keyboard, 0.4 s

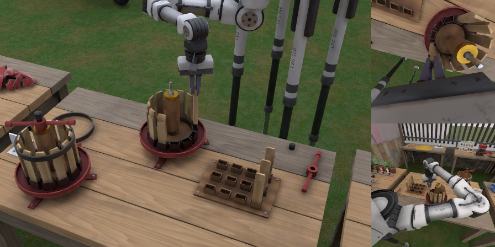R 27 771 1161, 0 100 -1, -99 -1 -13, 8. Base. Camera 1016, 0 62 78, 100 1 0

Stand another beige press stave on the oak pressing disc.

> a1 f8 w3 x8
